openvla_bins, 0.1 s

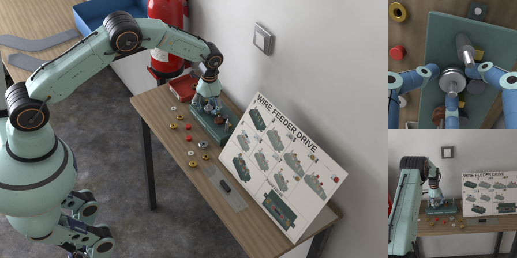R 55 -82 1844, 0 68 73, 97 -17 17, 38, tips 0 -27 146, 24 13 146, -24 13 146. Base. Camera 1361, 1 -68 -73

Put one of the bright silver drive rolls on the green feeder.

128 127 127 128 128 128 72 128 128 128 128 128 128 128 128 128 128 128 128
